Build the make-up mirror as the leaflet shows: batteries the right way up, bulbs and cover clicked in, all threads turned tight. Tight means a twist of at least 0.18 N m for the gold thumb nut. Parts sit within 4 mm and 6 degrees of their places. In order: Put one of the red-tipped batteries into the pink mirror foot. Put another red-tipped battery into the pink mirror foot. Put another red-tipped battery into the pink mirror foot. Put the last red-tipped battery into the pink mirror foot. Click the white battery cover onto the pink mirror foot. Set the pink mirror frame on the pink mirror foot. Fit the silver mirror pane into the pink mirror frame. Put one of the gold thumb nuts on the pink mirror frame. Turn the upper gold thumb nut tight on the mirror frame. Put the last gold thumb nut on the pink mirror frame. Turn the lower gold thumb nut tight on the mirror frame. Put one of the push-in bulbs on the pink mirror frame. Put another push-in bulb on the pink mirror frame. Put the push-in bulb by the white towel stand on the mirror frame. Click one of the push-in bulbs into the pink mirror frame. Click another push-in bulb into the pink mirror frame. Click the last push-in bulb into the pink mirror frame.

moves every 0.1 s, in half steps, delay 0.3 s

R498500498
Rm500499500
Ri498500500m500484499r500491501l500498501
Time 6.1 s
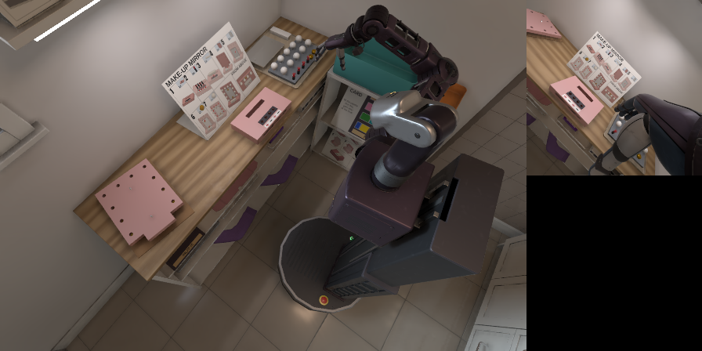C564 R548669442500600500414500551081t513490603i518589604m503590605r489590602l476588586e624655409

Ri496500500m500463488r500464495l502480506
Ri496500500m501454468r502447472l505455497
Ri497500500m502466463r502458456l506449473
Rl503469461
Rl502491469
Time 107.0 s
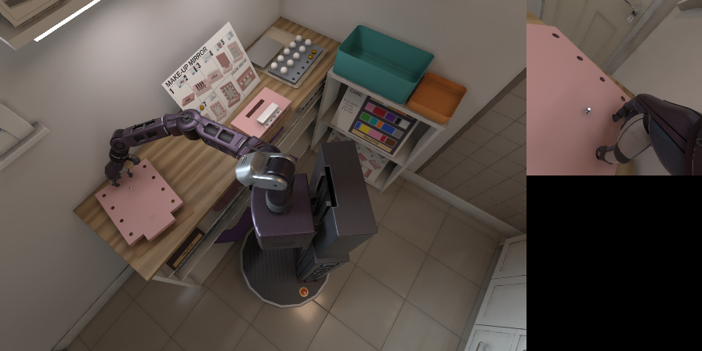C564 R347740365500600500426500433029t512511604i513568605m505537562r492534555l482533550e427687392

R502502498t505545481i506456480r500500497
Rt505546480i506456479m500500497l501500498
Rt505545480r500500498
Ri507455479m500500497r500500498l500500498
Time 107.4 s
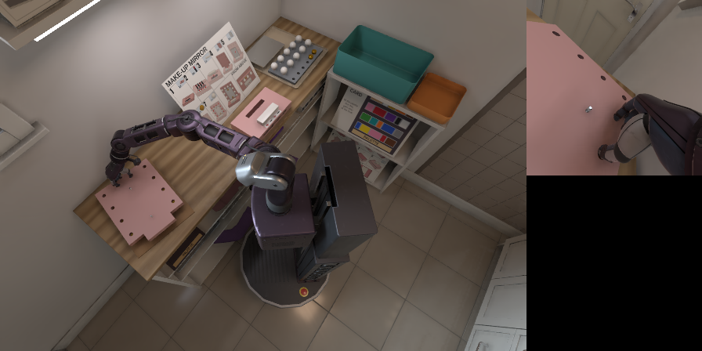C564 R347740365500600500426500433025t513514604i513566605m505537560r492534553l482533548e427688392

Ri507454479r500500498l500500498
R500498498
R502482494505500506500t505543480m500500498r500500498l500501498
R505464490513500513500
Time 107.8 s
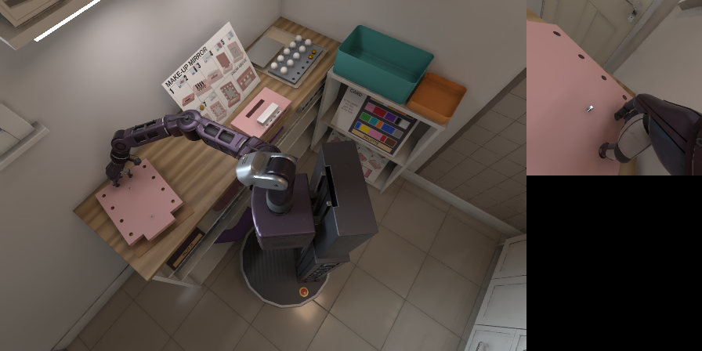C564 R347740365500600500426500433025t512515604i512568605m505537557r492534551l482533546e427688392

R511444487519500518500
R515432483522500522500t506541481i507452478m500501498r500501499l500501499e520438526
R520430480522500522500e520440522
R524428476522500520500e521448518
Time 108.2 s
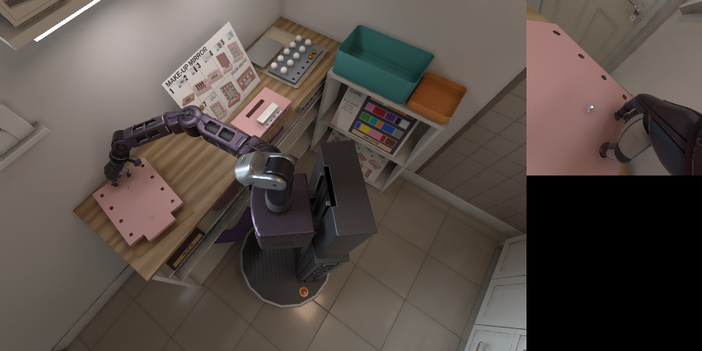C564 R348732364490599511426500432024t512516604i512569605m505537555r492534549l482534544e430683396

R526428472522500520500e517452511
R529428470520500520500r499501499e515454507
R531430466521500518500e514458503
R533434463523500518500e510462499
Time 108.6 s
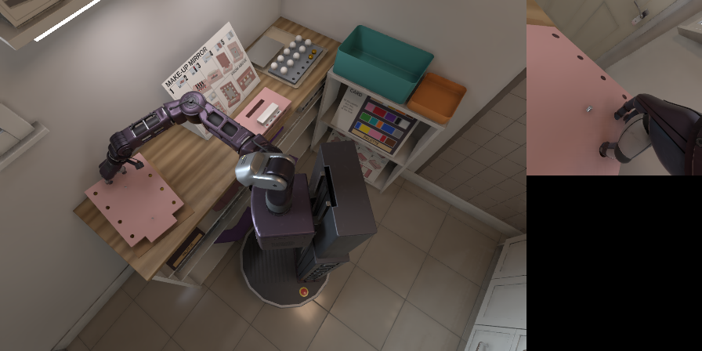C564 R352718359475593527426500432025t512516604i513569605m505538553r492535548l482535543e434671400

R535438461522500520500e506466495
R540440457520500520500e505464490
R542446455521500518500
R544450453521500518500
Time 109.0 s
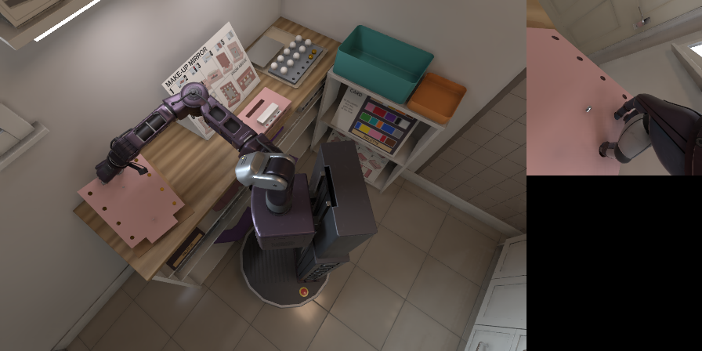C564 R357706354464585539426500432025t512516604i513569605m505538553r491535547l482535543e436662400

R544454451521500518500
R546456450523500518500
R548460448522500520500e498446456
R549464446522500520500e503428442
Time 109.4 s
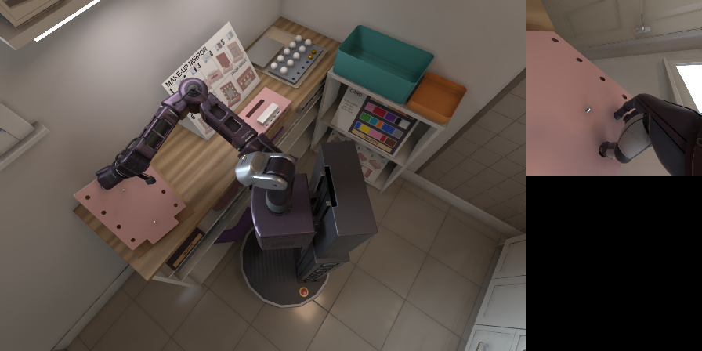C564 R365695345453572551427499432025t512516604i513569605m505538553r491535547l482535543e436655396

R551468444521502518500e508422432
R551474444521502518500e511424421
R546480450519500516500e513434421
R542486455517500513500e515442421
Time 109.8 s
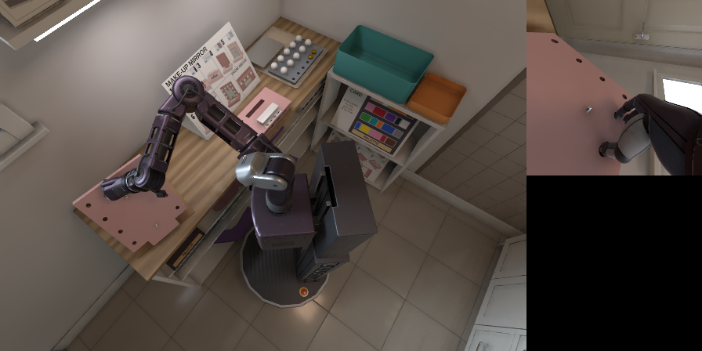C564 R375687334443555561427499432025t512516604i513569605m505538553r491535547l482535543e436642385

R537490459515502511500e521446419
R533494463513502509500e527450418
R529496468511500507500e530458426
R524498472509500507500e528468434
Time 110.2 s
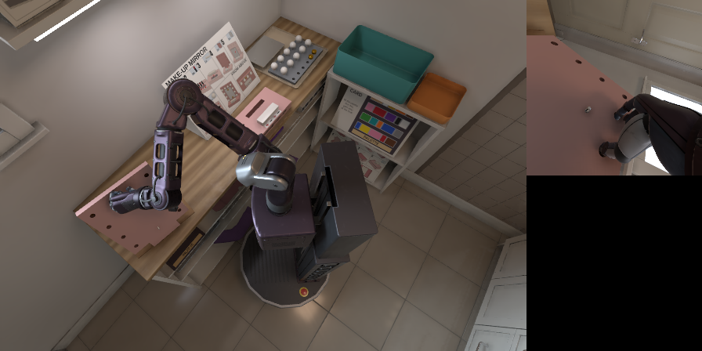C564 R384682325438540567427499432025t512516604i513569605m505538553r491535547l482535543e440629368

R522500474509500507500e525476438
R520498476507502507500e525480442
R514492481506500504500e526482458
R507484489e526482478
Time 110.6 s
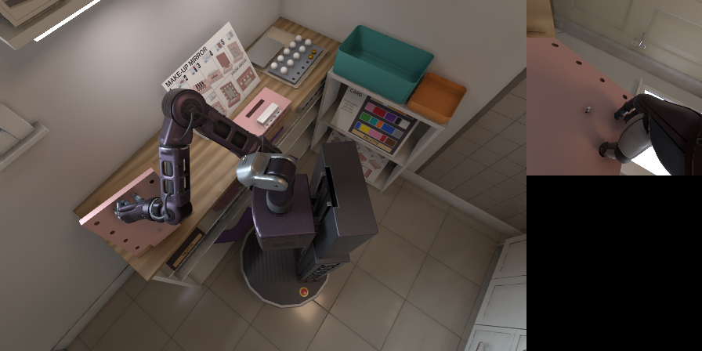C564 R389681320435531570427499432025t512516604i513569605m505538553r491535547l482535543e446621354

R504470494502500500500
R502456498
R502444498
R504434498
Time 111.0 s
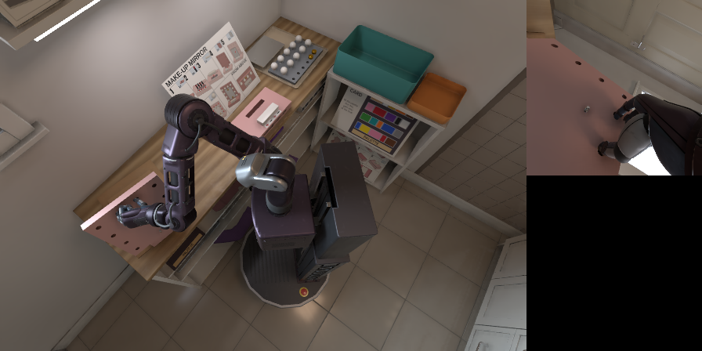C564 R391677317435528571427500432025t515516604i514569605m505538553r491535547l482535543e451617348

R504432498
R502436498
R502448498
R502464498
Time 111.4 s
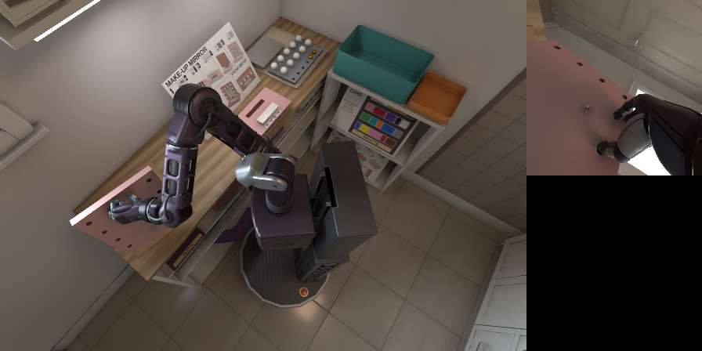C564 R391666317435528571427500432025t515516604i514569605m505538553r491535547l482535543e457614354

R502480496
hold
hold
hold
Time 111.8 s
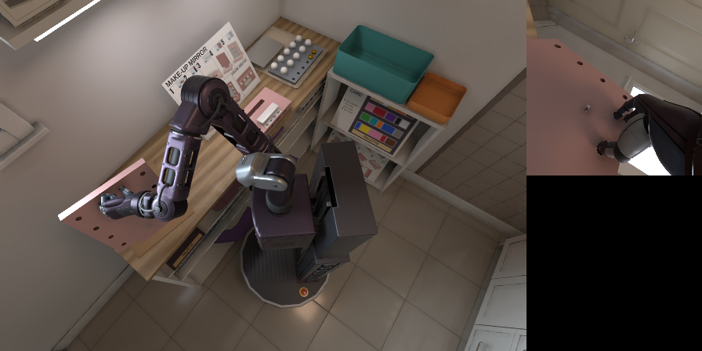C564 R391658317435528571426500432025t515516604i514569605m505538553r491535547l482535543e460613356

hold
hold
hold
hold
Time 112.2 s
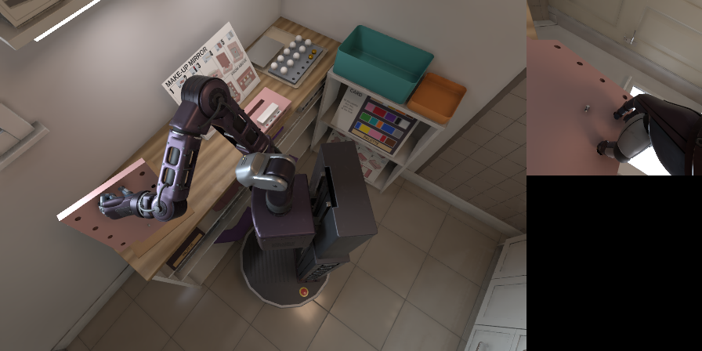C564 R391658317435528571427500432025t515516604i514569605m505538553r491535547l482535543e460613356

Rt501540482r500501500
R504498498
hold
hold
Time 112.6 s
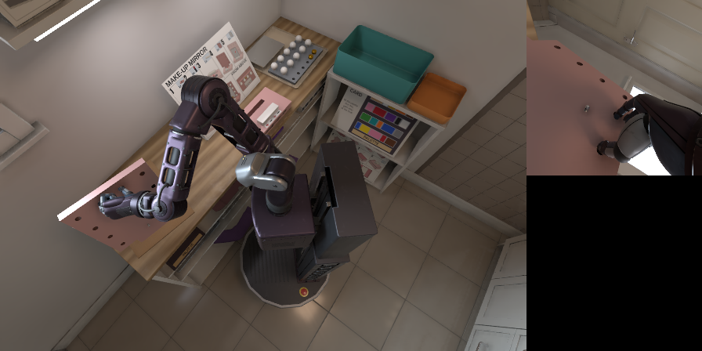C564 R391658317435528571427500432025t515516604i514569605m505538553r491535547l482535543e460613356

B498499497
B493496490
R504496498 B486491479
B477486467
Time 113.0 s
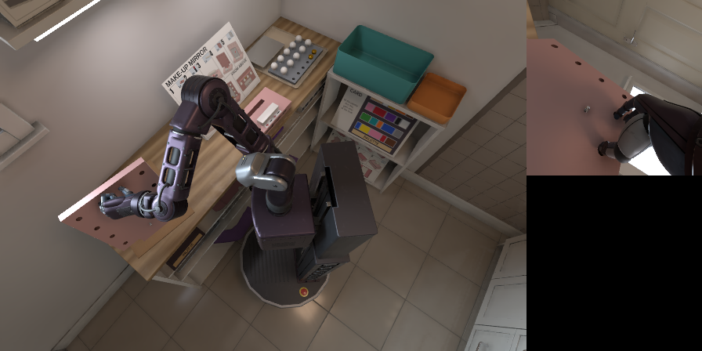C564 R391659318435528571426500432024t514517604i514569605m505538553r491536547l482535543e461613357

B470482457
B463479448
B457476439
B452474432
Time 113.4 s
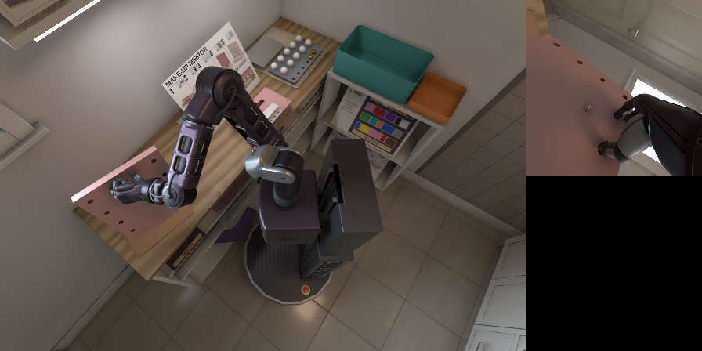C564 R403658338443528578419500441024t514517604i513569605m505538553r491536547l482535543e474613367

B449472427
B446471424
B445470422
B444470420
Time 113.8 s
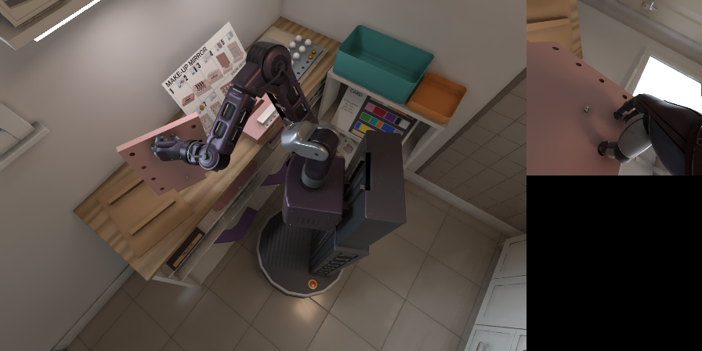C564 R427658369458528586410500456024t514517604i513569605m505538553r491536547l482535543e505613386

B446471422
B448472426
B451473432
B456476438
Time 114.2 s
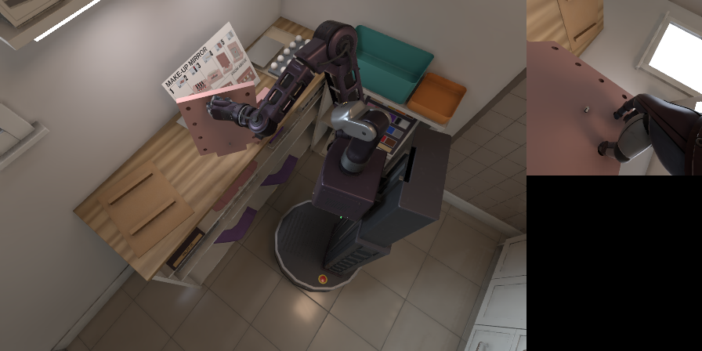C564 R467658401480528594402500479024t513517604i514569605m505538553r491536547l482535543e546613399

B463479446
B469482454
B476486465
B483490476
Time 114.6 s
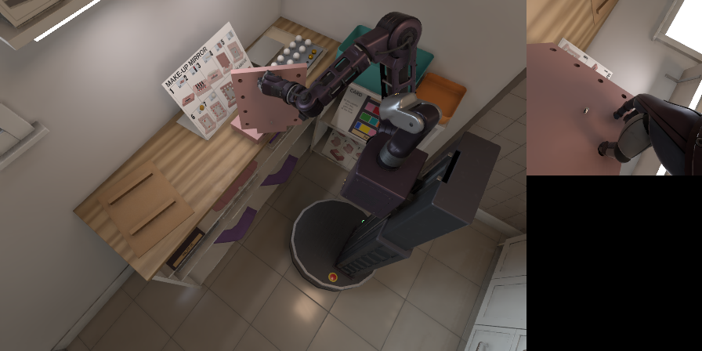C564 R504658419498528596400500498024t513517604i514569605m505538553r491536547l482535543e581613402

B491494487
hold
hold
hold
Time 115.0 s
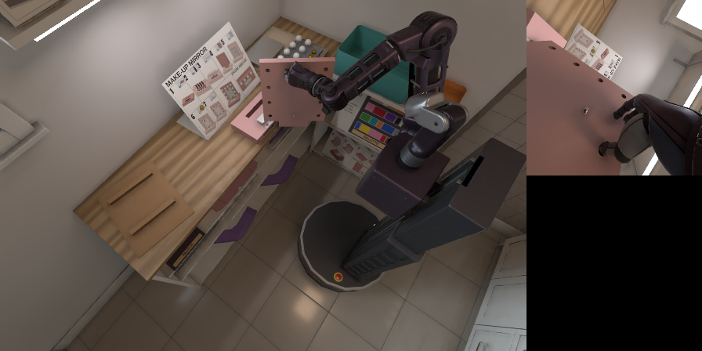C564 R520658424505528596400500506024t513517604i514569605m505538553r491536547l482535543e595613402

hold
hold
hold
hold
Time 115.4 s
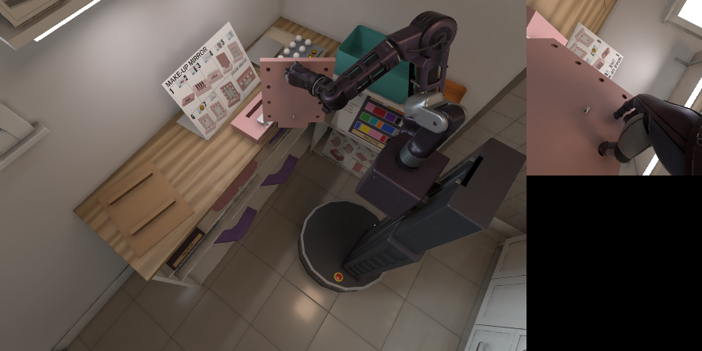C564 R519659425505528596400500506024t513517604i514569605m505538553r491536547l482535543e595613402

hold
R488498505500490500500
R475498516500480500500
R464498527502474500500
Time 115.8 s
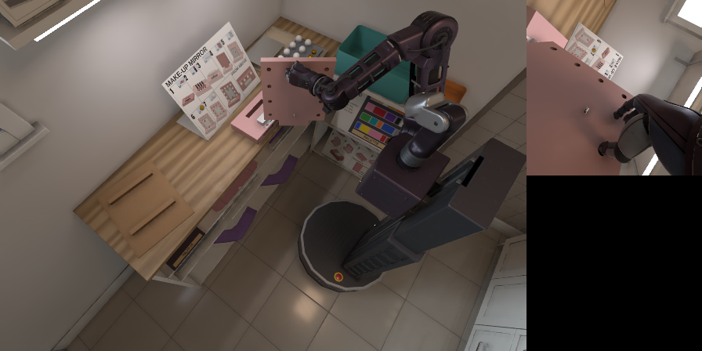C564 R519658425505528596400500506024t513517604i514569605m505538553r491536547l482535543e595613402

R455496532502468502500e510538575
R451496534502464502500e512556597
R451498538502462502500e513558589
R451498538502462500500e515548565
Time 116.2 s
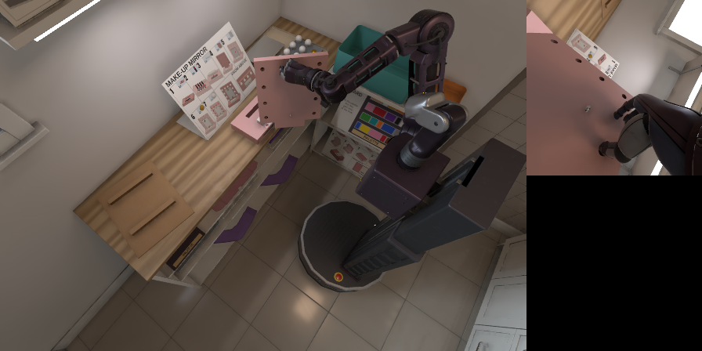C564 R511658430488527595401500487024t513517604i514569605m505538553r491536547l482535543e597617412

R449496536502460500500e512542551
R447494536502460502500e508540545
R449496538502460502500e501538538
R449498538502460502500e494536530
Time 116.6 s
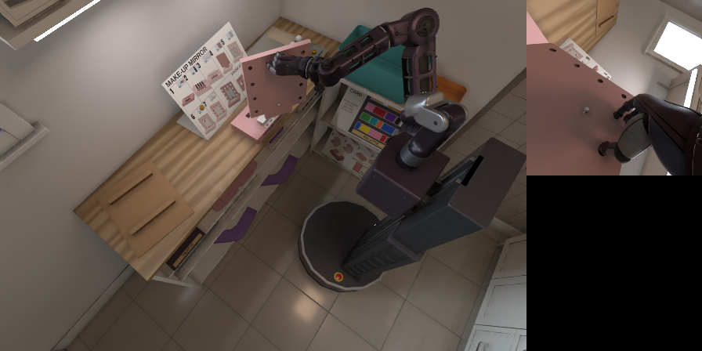C564 R499659439462527589408500461024t513517604i514569605m505538553r491536547l482535543e599628427

R449496538502460502500e486530519
R449498536502462502500
R453500532502464502500
R462510525502470502500
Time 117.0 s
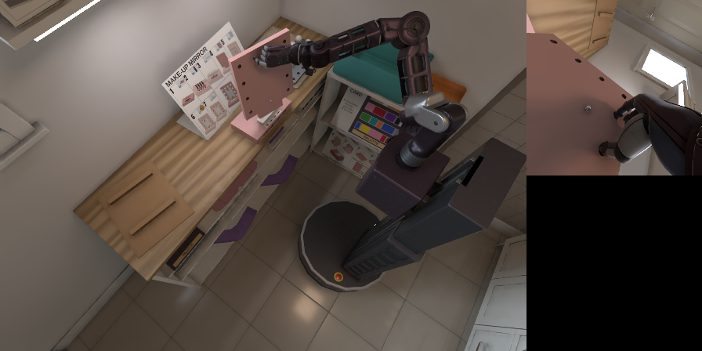C564 R487659447439525575423500437024t513517604i514569605m505538553r491536547l482535543e597635433

R475520516502478502500
R485530509500488500500
R494532503500494500500
R498526498
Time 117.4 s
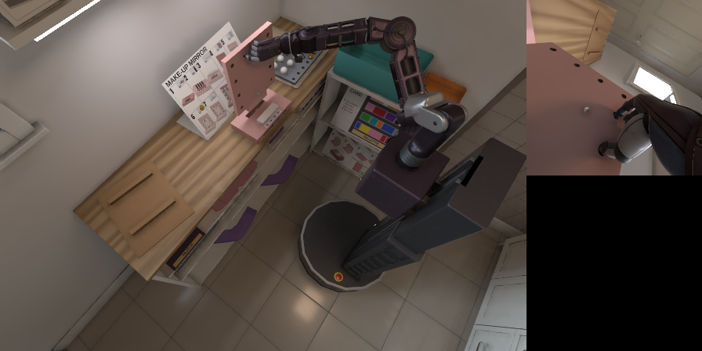C564 R478662453424524560438500422024t513517604i514569605m505538553r491536547l482535543e591640435

R502522494
R502510494
Rt504540482
hold
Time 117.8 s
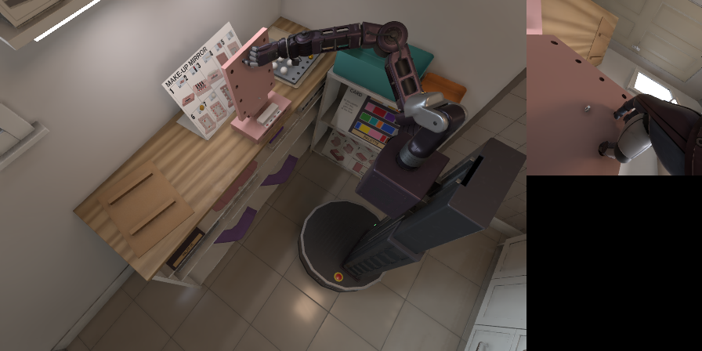C564 R478669454422524558440500420024t513517604i514569605m505538553r491536547l482535543e590646438

hold
hold
hold
R500494494
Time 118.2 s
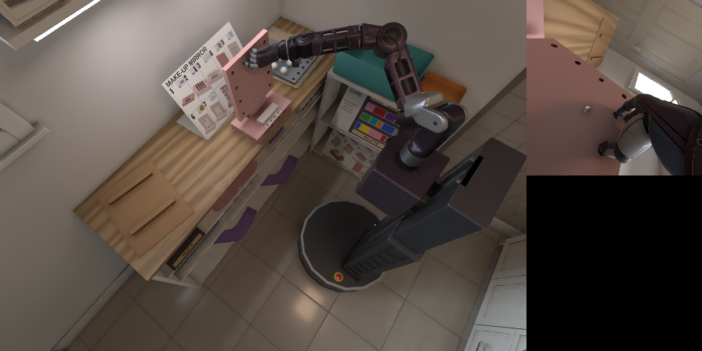C564 R478670454422524558440500420024t514517604i514569605m505538553r491536547l482535543e590647439

hold
hold
hold
R501496490506500495500
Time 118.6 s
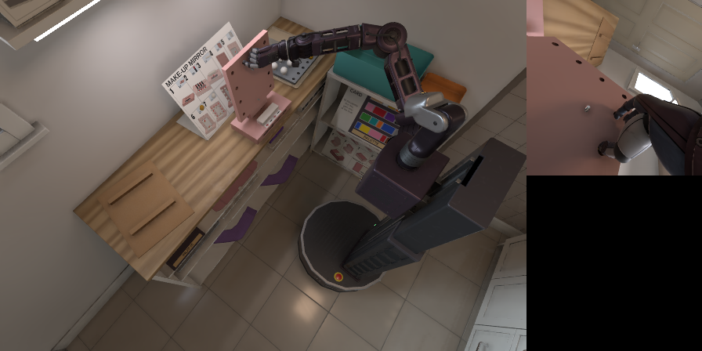C564 R477669454422524558440500420024t514517604i514569605m505538553r491536547l482535543e590646439

R499494486513500491500
R499496486511500493500
R501504492
R500506498
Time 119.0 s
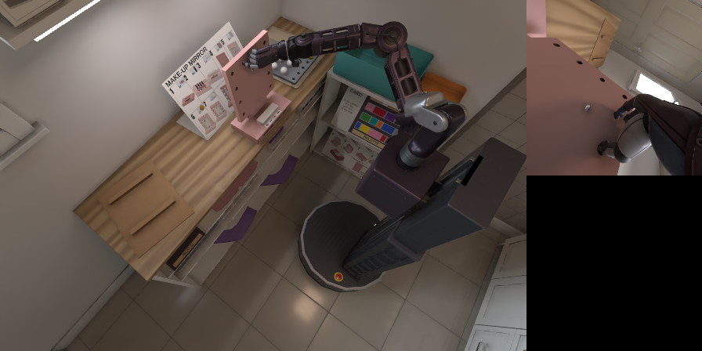C564 R477669453423524559440506420024t514517604i514569605m505538553r491536547l482535543e589643436

R494504503
R487500507502500500500
R483500507
R483500509
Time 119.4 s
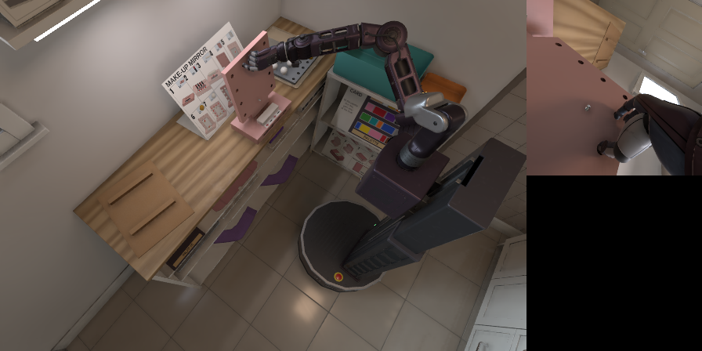C564 R477671453423524560440508420025t515517604i513569605m505538553r491536547l482535543e588643436

R483498513
R481498512
R481498508
R486498501500500500500
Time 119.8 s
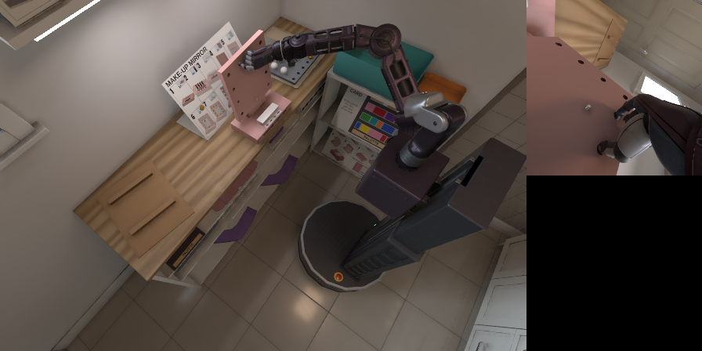C564 R473672456423524560440508420024t515517604i513569605m505538553r491536547l482535543e583645435

R490496495498500502500
R495496488496500504500
R497496482496502504500
R502496480496500504500t501540482
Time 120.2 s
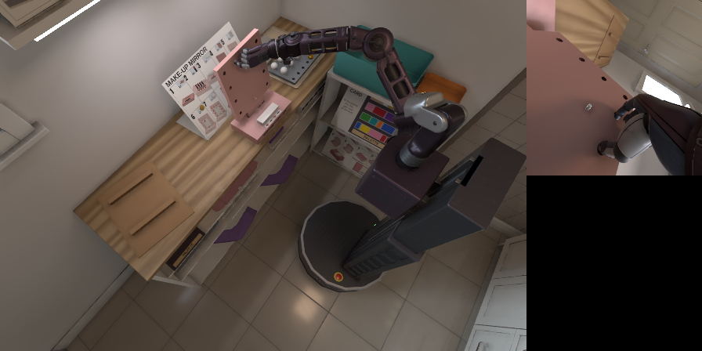C564 R469672458423524559440507420025t515517604i513569605m505538553r491536547l482535543e579646433

R504498478496500504500
R511498483496500504500
R519500490
R523500494496500504500
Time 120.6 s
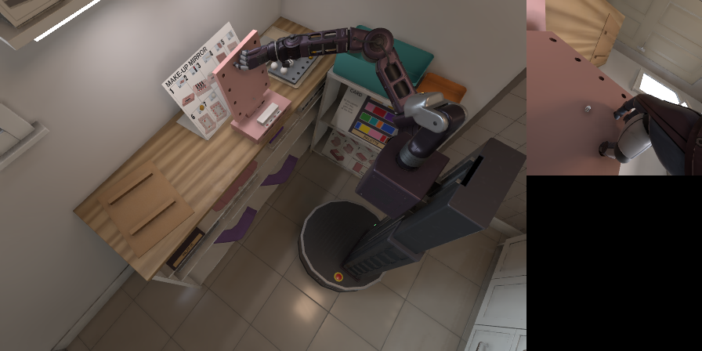C564 R469672454423524559440503420024t512517604i514570605m505538553r491536547l482535543e581647435

R524500498496500504500
R524502500496500504500
R524502498496500504500
R526502498496500504500t505540482
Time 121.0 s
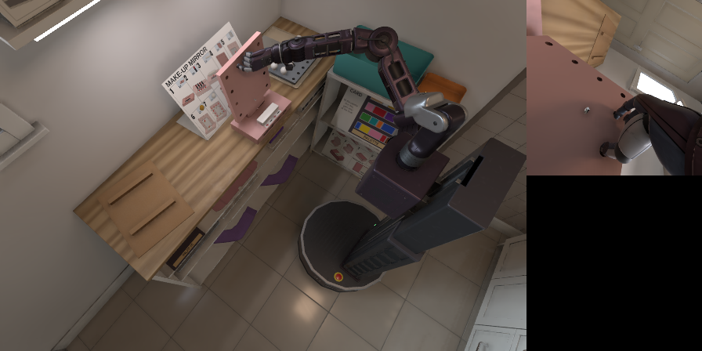C564 R473673454423524558440500420024t511517604i514570605m505538553r491536547l482535543e586650439

R524500496
R523504490500498500500
R517502485504498498500
R511500487504500496500
